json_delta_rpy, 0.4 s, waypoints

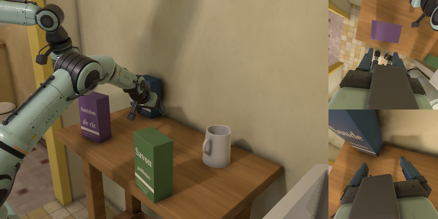R 592 46 847, 64 32 -70, 45 -89 0, 94. L 303 99 1009, 27 5 -96, 14 -99 -1, 56. Camera -137 -774 1291, 65 66 -37, 72 -70 0

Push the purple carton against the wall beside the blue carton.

{"right": {"position": {"x": -77.6, "y": -152.2, "z": 77.4}, "rotation": {"roll": -5.6, "pitch": 12.2, "yaw": -4.1}}, "left": {"position": {"x": -18.1, "y": -5.3, "z": -28.9}, "rotation": {"roll": 0.4, "pitch": -6.0, "yaw": 2.4}}}
